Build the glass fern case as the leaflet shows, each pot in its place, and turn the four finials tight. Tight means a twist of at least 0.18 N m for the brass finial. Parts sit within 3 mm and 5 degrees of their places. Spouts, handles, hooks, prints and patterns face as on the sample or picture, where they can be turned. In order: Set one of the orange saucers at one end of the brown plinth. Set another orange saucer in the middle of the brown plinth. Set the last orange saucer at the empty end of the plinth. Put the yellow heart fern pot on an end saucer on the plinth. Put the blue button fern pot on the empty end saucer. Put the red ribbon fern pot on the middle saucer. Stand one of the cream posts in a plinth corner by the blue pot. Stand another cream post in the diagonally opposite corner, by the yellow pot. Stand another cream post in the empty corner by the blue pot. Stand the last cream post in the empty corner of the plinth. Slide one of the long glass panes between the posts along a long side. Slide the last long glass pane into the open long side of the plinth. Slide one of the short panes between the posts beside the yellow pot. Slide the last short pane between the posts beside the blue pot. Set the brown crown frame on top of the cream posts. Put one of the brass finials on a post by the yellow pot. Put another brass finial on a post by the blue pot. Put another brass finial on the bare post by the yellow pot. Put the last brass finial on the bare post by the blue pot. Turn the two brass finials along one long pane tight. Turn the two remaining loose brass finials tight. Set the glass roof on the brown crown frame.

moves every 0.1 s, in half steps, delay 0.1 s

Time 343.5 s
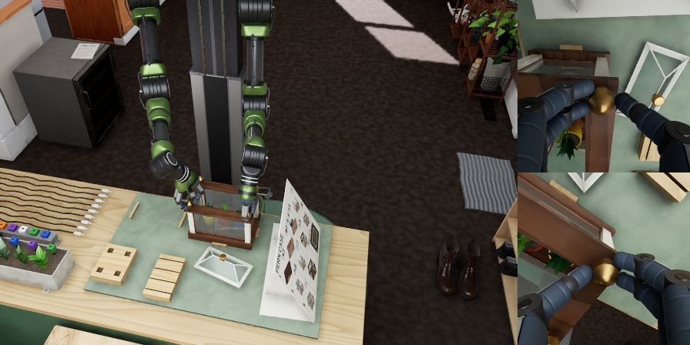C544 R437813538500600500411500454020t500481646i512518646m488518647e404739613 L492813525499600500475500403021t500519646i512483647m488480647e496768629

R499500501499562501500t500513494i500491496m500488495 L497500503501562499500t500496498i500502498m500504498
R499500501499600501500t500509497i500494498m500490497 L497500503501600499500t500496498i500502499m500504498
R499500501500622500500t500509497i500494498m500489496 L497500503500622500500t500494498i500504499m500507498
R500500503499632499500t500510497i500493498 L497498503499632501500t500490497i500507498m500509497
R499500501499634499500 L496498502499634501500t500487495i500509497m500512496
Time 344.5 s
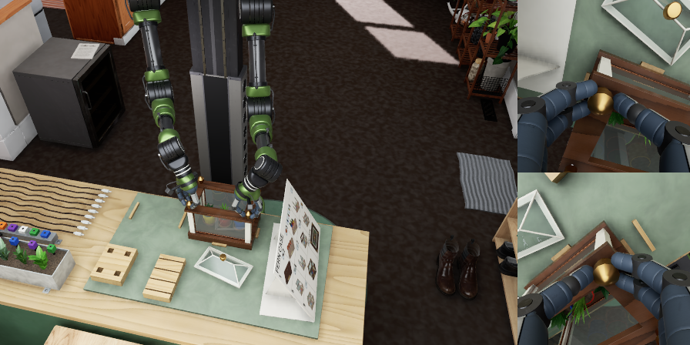C544 R437813538500600501440499580017t500483645i512516646m488518647e403758635 L491813526501600500400501508017t500517644i512485645m488481646e501759610

R502500504500450500500t500497500i500503500m500503500 L499498501500450500500t500503500i500497500m500497500
R500500506500404500500 L499500501500404500500
R499500504499378499500 L499500501500378500500
R500500503500368497500 L499500501499368501500m500501500
R500500503500364497500i500501500 L499500501499366501500m500501500
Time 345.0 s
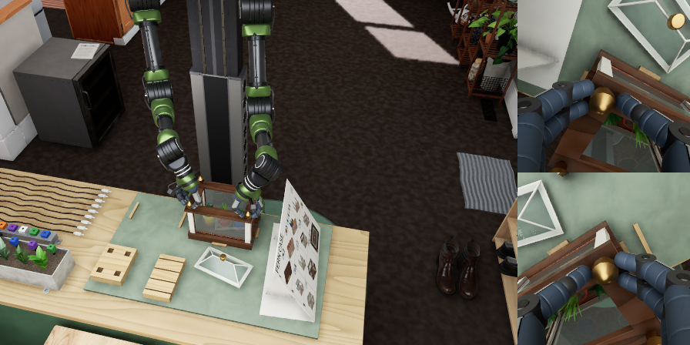C544 R437813538498600501412498547024t500479645i512519646m488521647e402754629 L491813526501600501407501464023t500521644i512482645m488478647e500764619

R501498501500364497500t500499500 L499500501497366500500
R500498503500364497500i500502500 L499500501497366500500i500498501
R500498503501386496500t500503501i500496501m500495500 L497498500497388500500t500498501i500502501m500505500
R499498504501428496500i500496501 L497498500496428502500
Rt500504501 Lt500497501
